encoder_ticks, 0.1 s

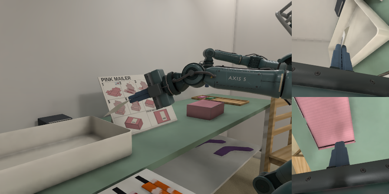R joints 98 23 -84 64 93 -101 -50, 571 -147 182, 0 0 -100, 100 4 0, 0. L joints 95 111 -91 99 75 -27 -75, 431 669 217, 88 29 -37, -35 -12 -93, 0. Torso joints 308. Base. Camera -31 1119 331, 66 -73 -17, -74 -67 0
3167,2305,1092,2778,3107,893,1478,0,3129,3306,1013,3170,2906,1744,1190,0,308,0,0,2048

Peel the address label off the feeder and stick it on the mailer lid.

3168,2305,1092,2778,3107,893,1479,3,3129,3306,1013,3169,2908,1744,1189,0,308,-2,-9,2057
